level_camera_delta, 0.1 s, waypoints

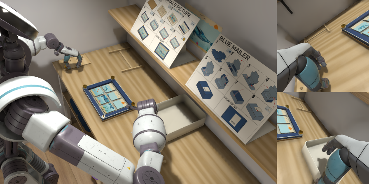R 123 1209 1060, 0 100 0, 41 0 91, 110, tips 22 -7 153, 34 123 155, 9 123 155. L -387 1273 1606, 1 100 -1, -88 0 -47, 38, tips 21 -29 153, 34 -87 155, 9 -87 154. Base. Camera 1342, 4 68 73, 100 -5 0

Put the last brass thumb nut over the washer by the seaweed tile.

R500499500501498500499t500500500i500500500m501499501 L472504520501485501501t500499500m500501500 B500500500
